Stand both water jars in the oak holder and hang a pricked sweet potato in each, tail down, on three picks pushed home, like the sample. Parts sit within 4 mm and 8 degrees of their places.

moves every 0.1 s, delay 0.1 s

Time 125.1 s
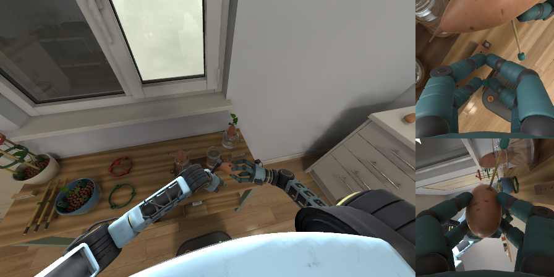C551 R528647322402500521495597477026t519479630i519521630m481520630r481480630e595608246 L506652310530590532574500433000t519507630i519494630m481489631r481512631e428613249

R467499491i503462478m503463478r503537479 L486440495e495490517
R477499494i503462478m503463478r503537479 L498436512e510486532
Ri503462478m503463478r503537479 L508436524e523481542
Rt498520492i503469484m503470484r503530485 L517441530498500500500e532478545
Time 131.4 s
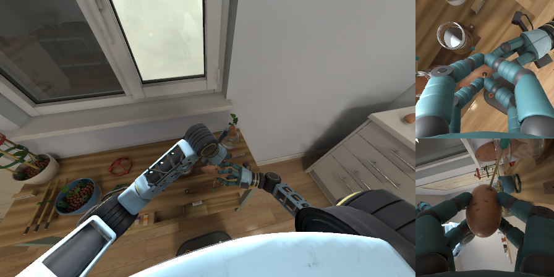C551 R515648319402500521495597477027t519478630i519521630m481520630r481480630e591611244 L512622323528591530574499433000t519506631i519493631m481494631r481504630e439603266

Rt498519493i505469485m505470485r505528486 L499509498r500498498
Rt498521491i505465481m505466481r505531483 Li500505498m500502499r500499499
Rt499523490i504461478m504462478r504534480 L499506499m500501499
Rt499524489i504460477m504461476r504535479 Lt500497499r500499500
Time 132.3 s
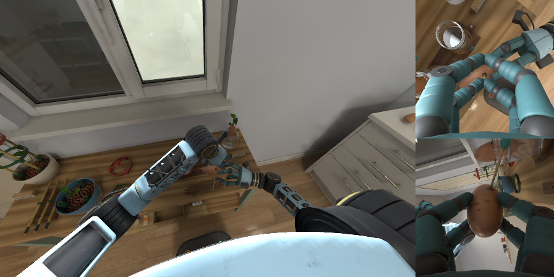C551 R515648319402500521495597477026t519480630i519522630m481521630r481482630e591611244 L512623323528591530574499433000t519506631i519493631m481493629r481505629e439603266

Ri504461478m504462477r504535479 Lt500510500i500490500m500487502r500514502
Rt498519493i505468484m505468484r505528485 L499500499m500492501
Rt498516494i505471487m505472487r505525488 L499503499m500497500r500503501
Ri505470486m505471486r505525488 L499505499t500497500i500504500m500502500r500499500
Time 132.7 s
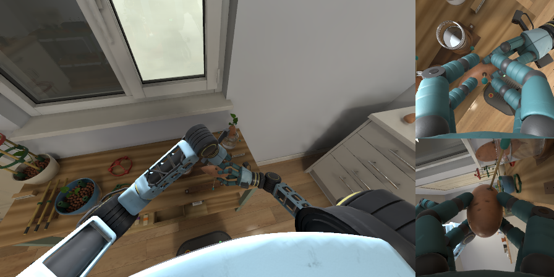C551 R515647319402500521495597478026t519479630i519522630m481521630r481482630e591611244 L512623323528591530574499433016t519517631i519484631m481481631r481519631e439604266

Ri505470486m505471486r505525488 L500505499i500504500m500503500r500498500
Rt499517494i505470486m505471486r505525488 L500504499t500496500m500503500r500497500
Ri505470486m505471486r505525488 Lt500496500i500504500m500504500r500497500
Ri505470486m505471486r505525488 Lt500496500i500504500m500504500r500497500
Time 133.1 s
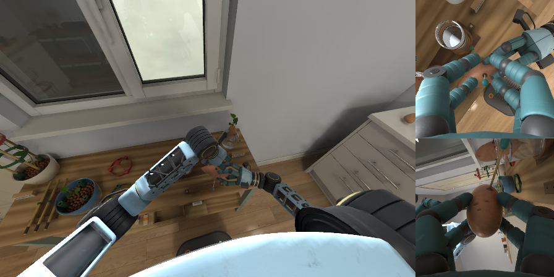C551 R515647319402500521495597477027t518479630i519522630m481521630r481481630e591611244 L512624323528591530574499433009t519513631i519487631m481483631r481517631e439604266

Ri505470486m505471486r505525488 Lt500496500i500504500m500504500r500501500
Ri505470486m505471486r505525488 L499498498t500496500i500504500m500504500
Ri505470486m505471486r505525488 L499496498t500496500i500504500m500504500
Ri505470486m505471486r505525488 L499494498t500495500i500505500m500505500r500501500
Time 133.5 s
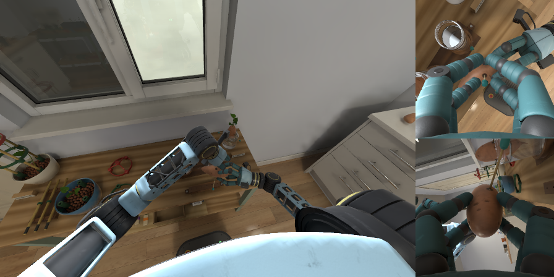C551 R515647319402500521495597477027t519479630i519522630m481521630r481481630e591611244 L512624323528591530574499433001t519509631i519491631m481487631r481517631e439604266

Ri505470486m505471486r505525488 L499493499m500505500
Ri505470486m505471486r505525488 L499492499t500498499i500503498m500504498r500496499
Ri505470486m505471486r505525488 L499491499t500498498i500505497m500504497r500495498e499495505
Ri505470486m505471486r505525488 L498489497t500496498i500507497m500505498r500493499
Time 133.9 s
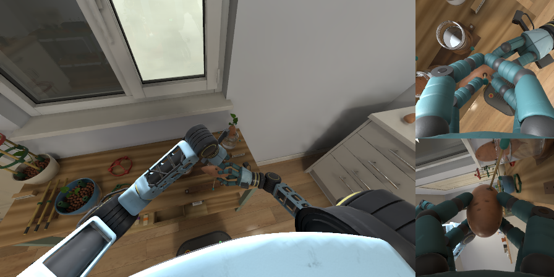C551 R515647319402500521495597478027t519479630i519522630m481521630r481481630e591611244 L512622323528591530574499433000t519506632i519493632m481491631r481517631e439603266

Ri505470486m505471486r505525488 L496488495r500495499
Ri505470486m505471486r505525488 L496490494
Ri505470486m505471486r505525488 L496494496
Ri505470486m505471486r505525488
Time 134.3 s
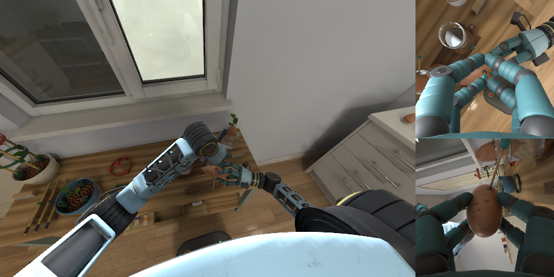C551 R515648319402500521495597477027t519479630i519522630m481521630r481481630e591611244 L511619322528591530574500433000t519506631i519494631m481496629r481511630e438602267

Ri505470486m505471486r505525488 Li500506498
Ri505470486m505471486r505525488 Li500505498
Ri505470486m505471486r505525488 Lt500497499
Ri505470486m505471486r506525488 L499495498t500500499i500502498m500497500r500502500
Ri505470486m505471486r506525488 L497489498t500514501i500488501m500485502r500512502
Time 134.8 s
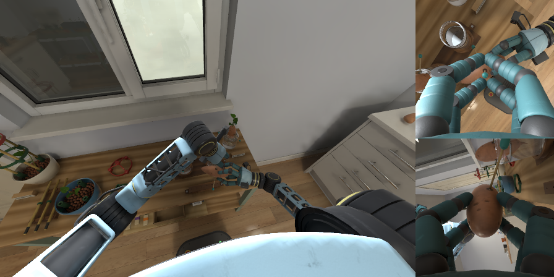C551 R515648319402500521495597477027t519479630i519522630m481521630r481481630e591611244 L511618322528591530574499433000t519506631i519494631m481496629r481511630e438602267

Ri505470486m505471486r506525488 L490486498t500525501i500473501m500472502r500523502
Ri505470486m505471486r506525488 L478490498500499502500t500528500i500469500m500470501r500525501
R502496502499500498500i505470486m505471486r506525488 L464497498501499504500t500521499r500518500
R507491508498500493500i505470486m505471486r506525488 L450504496501498506500
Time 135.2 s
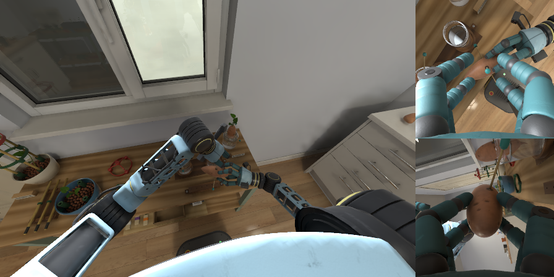C551 R515648319402500521495597477027t519479630i519522630m481521630r481481630e591611244 L506615322527591531574500433046t519532632i519469632m481470632r481532632e434602267

R514483517496500486500i506470486m505471486r506525488e533479516 L440509494502497508500t500504499i500496499
R521474526494500477500i506470486m505471486r506525488e549463528 L434512492502495511500
R523467532492499470500i506470486m506471486r506525488 L431513490502495512500
R521463535490499464500t499518493i505468484m505469484r506527486 L430513489502495513500e454497476
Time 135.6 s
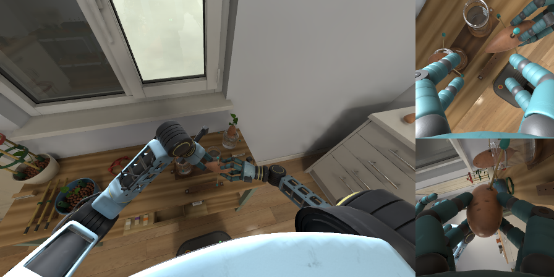C551 R521642326404520520514595472027t519479630i519522630m481521630r481481630e606599253 L486618320517593534577509436060t519538631i519462631m481462631r481538631e421604261

R512463537489500462500i505468484m505469484r506527486 L429514487502495513500e453494472
R505466538489501460500t499521491i505465481m505466481r505531483 L429513486502495513500
R497474539490502460500t498524490i505462478m505463478r505534480 L429514485502496510500
R487484539490503460500t498525489i505460477m505462477r505536479 L429514484501497508500
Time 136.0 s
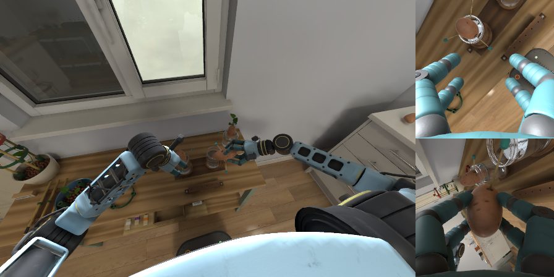C551 R524632338423562513554575461026t519479630i519521630m481520630r481481630e614578277 L461622316501593537578522441060t519538631i519462631m481462631r481538631e404602249

R475496536491504460500i505461477m505462477r505536479 L434515484
R465508532492504459500i505462478m505462477r505536479e416545561 L441516486500499503500
R461520525492503461500i505462478m505462477r505536479e401545550 L451515489
R461531517492502464500i505462478m505462477r505536479e399537537 L462514492
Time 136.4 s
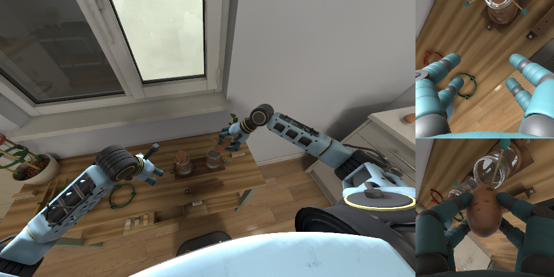C551 R518633351461592506580537453026t519479630i519521630m481520630r481481630e590592297 L439628311496593538578527443060t519538631i519462631m481462631r481538631e391596234

R468536508493502470500i505462478m505462477r505536479e416521524 L475510494
R479535501496501478500i505462478m505462477r505536479 L487506496
R490529498498500487500i505462478m505462477r505536479
R497525497499500494500i505461478m505462477r505536479
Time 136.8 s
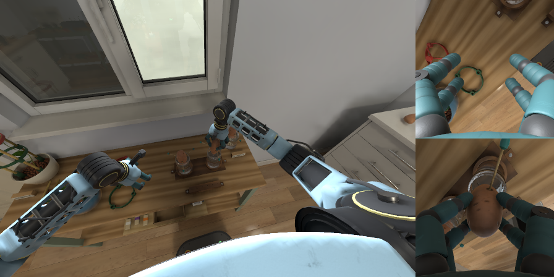C551 R510644354494600500586505449026t519479630i519521630m481520630r481481630e569597303 L431631309496593538578527443060t519538631i519462631m481462631r481538631e389593228

R500519497i505461477m505462477r505536478
R500511498i505461477m505462477r505536478
Ri505462478m505462477r505536479
Ri505462478m505462477r505536479
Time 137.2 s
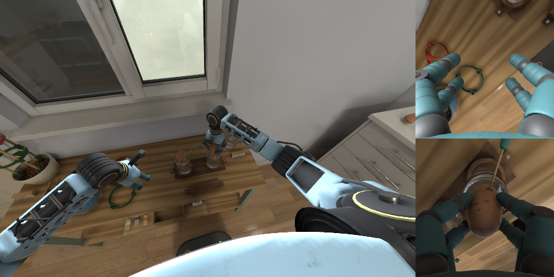C551 R509651354498600499586501449026t519479630i519521630m481520630r481481630e566598303 L431631310495593538578527443060t519538631i519462631m481462631r481538631e388594229

Ri505462478m505462477r505536479
Ri505461477m505462477r505536478
Ri505461477m505462477r505536478
Ri505462478m505462477r505536479 L501499499
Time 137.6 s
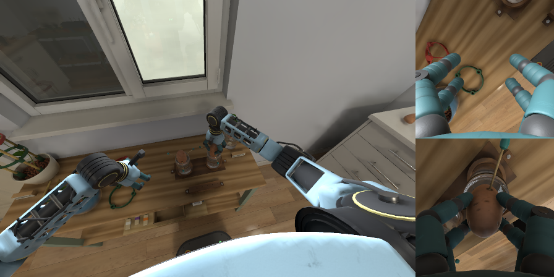C551 R509651354498600499586501449026t519479630i519521630m481520630r481481630e566598303 L431631310495593538578527443060t519538631i519462631m481462631r481538631e388594229

R501500499i505462478m505462477r505536479 L502499499
R502500499i505462478m505462477r505536479
Ri505461477m505462477r505536478
Ri505461477m505462477r505536478
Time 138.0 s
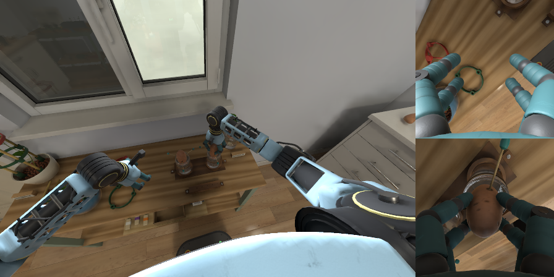C551 R509651354498600499586501449026t519479630i519521630m481520630r481481630e567598302 L432631310495593538578527443060t519538631i519462631m481462631r481538631e389594229

Ri505462478m505462477r505536479
Ri505462478m505462477r505536479
Ri505462478m505462477r505536479
R501500499i505461477m505462477r505536478
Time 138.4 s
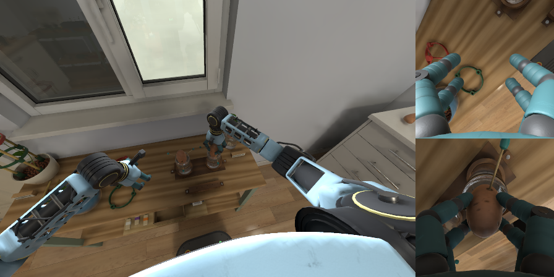C551 R509651354498600499586502449026t519479630i519521630m481520630r481481630e567598302 L432631310495593538578527443060t519538631i519462631m481462631r481538631e389594229

R501502498501501500500i505461477m505462477r505536478
R501504498i505462478m505462477r505536479
R501504499i505462478m505462477r505536478
Ri505462477m505462477r505536478
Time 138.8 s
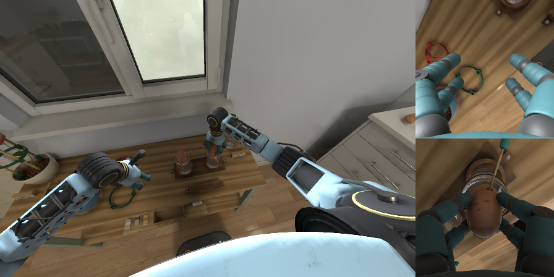C551 R509652354498600500586502449026t519479630i519521630m481520630r481481630e567598302 L432631310495593538578527443060t519538631i519462631m481462631r481538631e389594229

R500501499t499520492i502468484m502468483r502530484
Rt500508498i502487496m502487496r502512496
Rt500499500i500501500m500501500r500499500
Rt500497500i500503500m500503500r500497500
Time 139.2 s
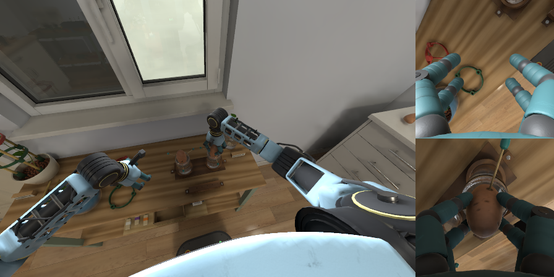C551 R509653354498600500586502449028t519478630i519522630m481521630r481480630e567598302 L432631310495593538578527443060t519538631i519462631m481462631r481538631e389594229

Rt499495500i500504500m500505500r500496500
Rt499488500i500512500m500513500r500486500
Rt499486500i500514500m500513500r500484500
Rt500492501i500509501m500509501r500489501
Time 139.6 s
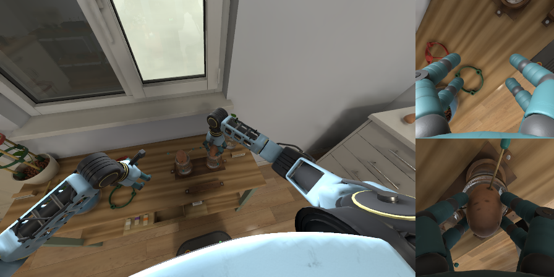C551 R509653354498600500586502449049t518467631i519532630m481531630r481469631e567599302 L432631310495593538578527443060t519538631i519462631m481462631r481538631e389594229

Ri500503501
Rt500501500r500499500
Rt500501500r500501500
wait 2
R501490499
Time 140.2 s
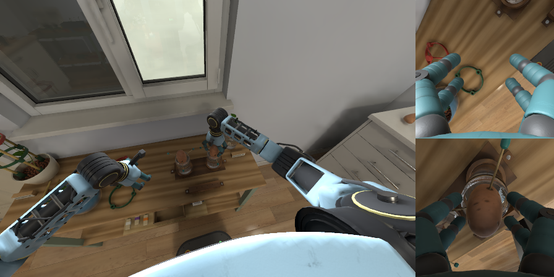C551 R509653354498600500586502449054t518465631i519535631m481535631r481465631e567599302 L432631310495593538578527443060t519538631i519462631m481462631r481538631e389594229

R502479499501500500500t500497500i500503500m500503500r500497500
R502466499e501497502
R503459497502500501500e500501499
R509457490505500502500m500501500e504511489
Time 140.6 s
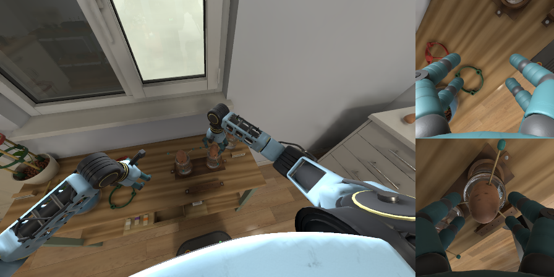C551 R509643354497600501586503449059t518462631i519537631m481538631r481463631e568598302 L432631310495593538578527443060t519538631i519462631m481462631r481538631e389594229

R518460481510500503500e513519476
R531469468516501503500e528527459
R540478459520501504500e541528445
R543489455520501504500e548522438
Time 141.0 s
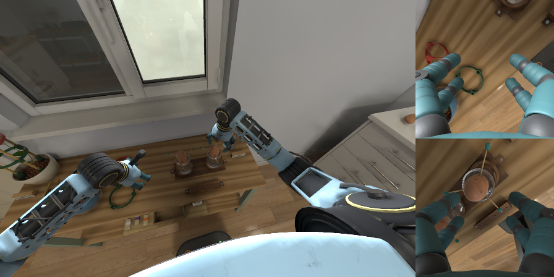C551 R518632346493598518585516450060t518462631i519538631m481538631r481462631e577606290 L432631310495593538578527443060t519538631i519462631m481462631r481538631e389594229

R540496458517500503500e546513438
R531501466512500502500e533507446
R522502476507500501500e518506457
R513502486e507504474
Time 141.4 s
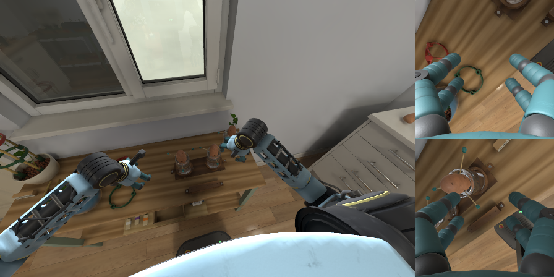C551 R529630334489593534584528453060t518462631i519538631m481538631r481462631e589610271 L431631310495593538578527443060t519538631i519462631m481462631r481538631e388594229

hold
hold
hold
hold
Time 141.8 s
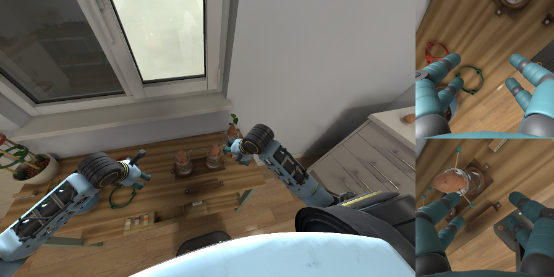C551 R531631333489593535584528453060t518462631i519538631m481538631r481462631e590611268 L431631310495593538578527443060t519538631i519462631m481462631r481538631e389594229

hold
hold
hold
hold
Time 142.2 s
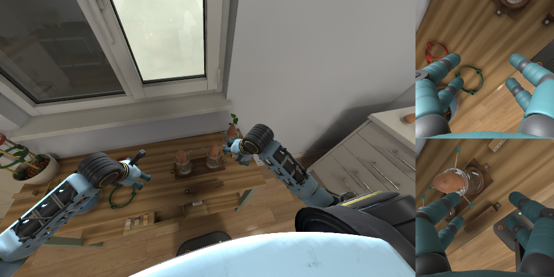C551 R531631333489593535584527453060t518462631i519538631m481538631r481462631e590611268 L431631310495593538578527443060t519538631i519462631m481462631r481538631e389594229

hold
hold
hold
hold
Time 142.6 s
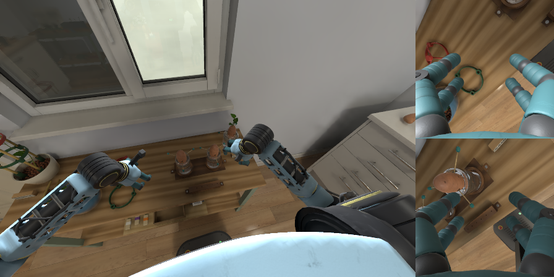C551 R531631333489593535584527453060t518462631i519538631m481538631r481462631e590611268 L431631310495593538578527443060t519538631i519462631m481462631r481538631e389594229

done
